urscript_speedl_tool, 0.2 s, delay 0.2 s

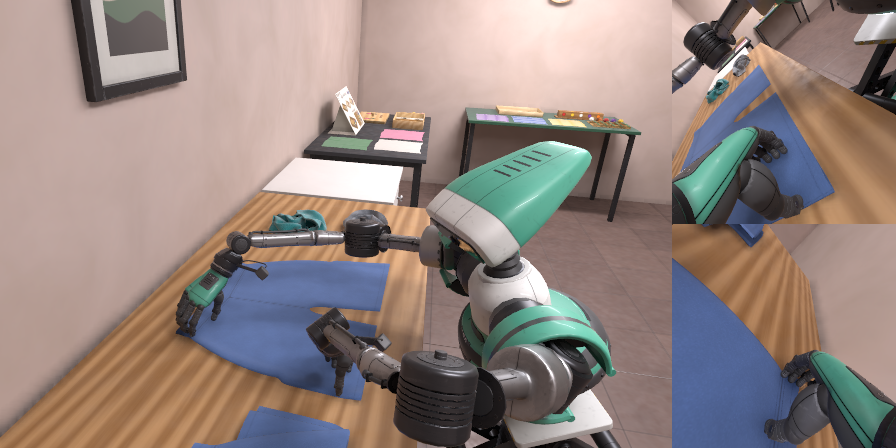R -308 722 1047, -21 97 12, -53 -1 -85, 62, tips 15 8 124, 21 86 125, 4 86 125, -12 86 122, -28 88 109. L 40 725 863, 0 100 0, -21 0 -98, 61, tips 15 -9 124, 21 -85 125, 4 -85 125, -12 -86 122, -28 -88 109. Base. Camera 1540, 1 39 92, 100 -3 0

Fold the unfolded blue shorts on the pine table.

speedl(in_tool([0.000, 0.000, 0.017, 0.00, 0.00, 0.00]), a=5) # right
rq_move(89) # right
set_thumb([0.000, 0.000, 0.000]) # right
set_index([0.000, 0.000, 0.000]) # right
set_middle([0.000, 0.000, 0.000]) # right
set_ring([0.000, 0.000, 0.000]) # right
set_little([0.000, 0.000, 0.000]) # right
speedl(in_tool([0.000, 0.000, 0.000, 0.00, 0.00, 0.00]), a=5) # left
rq_move(91) # left
set_thumb([0.000, 0.000, 0.000]) # left
set_index([0.000, 0.000, 0.000]) # left
set_middle([0.000, 0.000, 0.000]) # left
set_ring([0.000, 0.000, 0.000]) # left
set_little([0.000, 0.000, 0.000]) # left
set_base([0.000, 0.000, 0.00])
